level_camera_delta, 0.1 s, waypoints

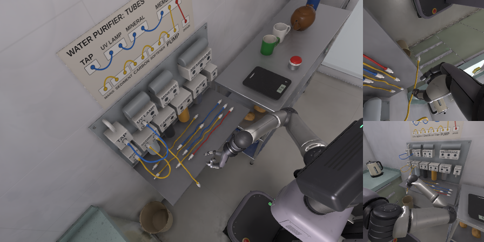R -13 875 320, -93 32 19, 9 71 -70, 16, tips 12 20 104, 13 59 105, 6 37 62, -8 34 56. Base. Camera 1786, -13 85 51, 99 15 0

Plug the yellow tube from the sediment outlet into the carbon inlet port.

R509543471459520480501t500500500i500500500m500500501r500500500 B500500500
